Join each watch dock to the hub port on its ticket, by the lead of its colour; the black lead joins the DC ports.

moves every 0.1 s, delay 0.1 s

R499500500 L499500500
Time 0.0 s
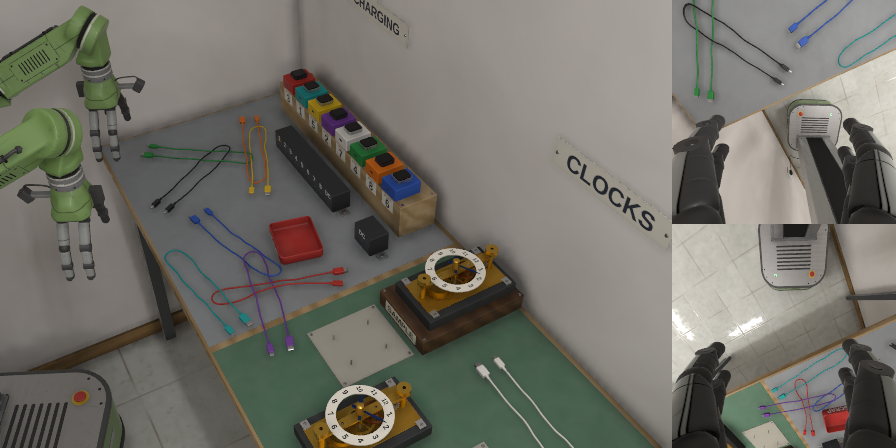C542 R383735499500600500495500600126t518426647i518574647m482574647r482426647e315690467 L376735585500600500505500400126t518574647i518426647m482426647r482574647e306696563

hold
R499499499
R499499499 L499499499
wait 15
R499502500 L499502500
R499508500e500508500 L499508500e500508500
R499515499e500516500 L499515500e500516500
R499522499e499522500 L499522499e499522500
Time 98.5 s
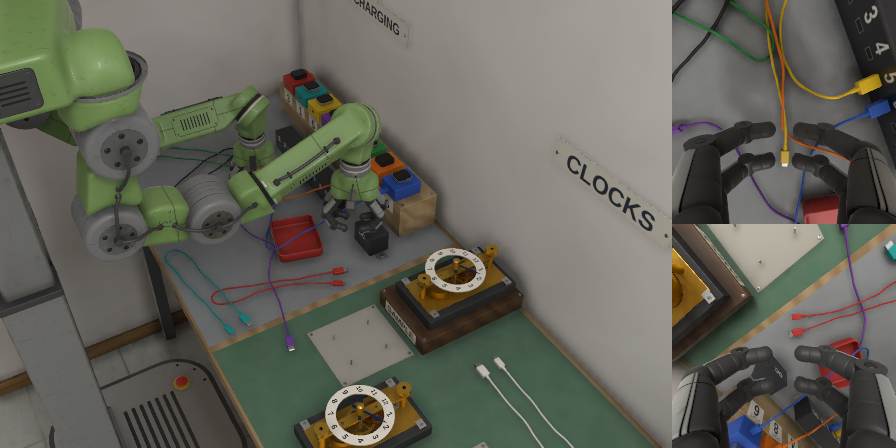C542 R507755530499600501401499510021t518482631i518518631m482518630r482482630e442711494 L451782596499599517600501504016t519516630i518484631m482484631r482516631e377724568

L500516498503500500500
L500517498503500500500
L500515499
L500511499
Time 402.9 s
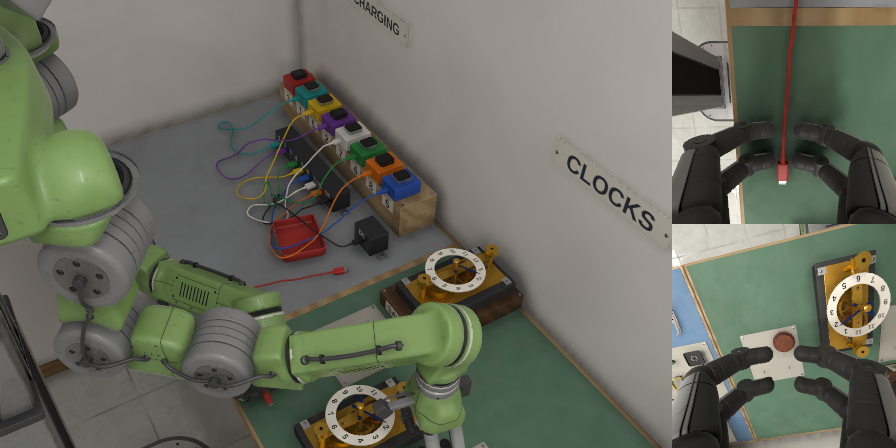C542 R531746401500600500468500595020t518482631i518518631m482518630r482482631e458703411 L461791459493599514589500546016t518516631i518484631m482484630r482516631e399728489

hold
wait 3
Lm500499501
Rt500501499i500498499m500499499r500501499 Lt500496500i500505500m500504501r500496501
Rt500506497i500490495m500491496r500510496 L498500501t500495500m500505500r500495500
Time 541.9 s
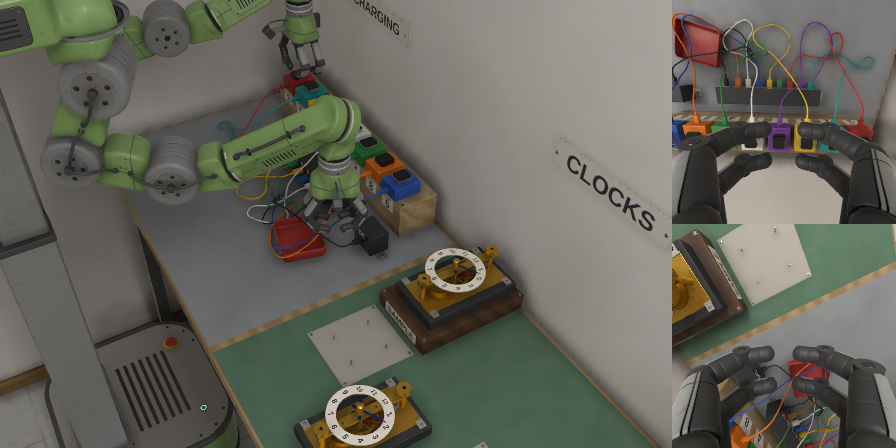C542 R497746521500600500400500491017t519484631i518517630m482516631r482484631e424706516 L479723629500600500451500587024t519520631i518480631m482480630r482520631e408686613

hold
hold
hold
hold
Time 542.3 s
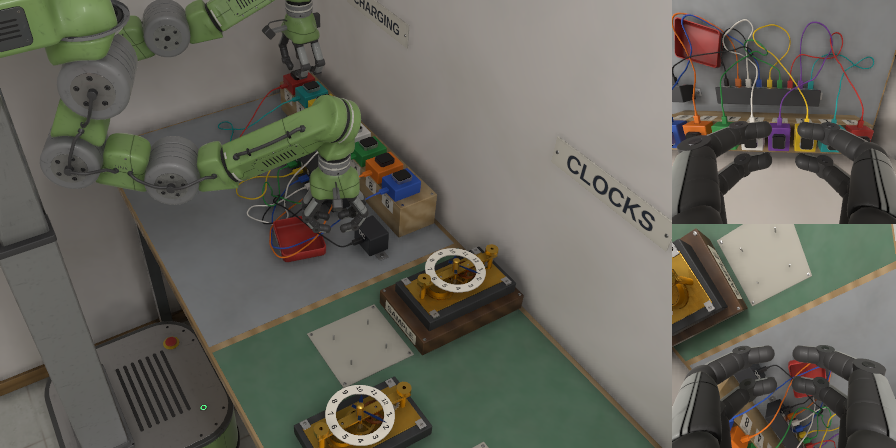C542 R497746521500600500400500491017t519484631i518517630m482516631r482484631e424706516 L479723629500600500451500587024t519520631i518480631m482480630r482520631e408686613

done
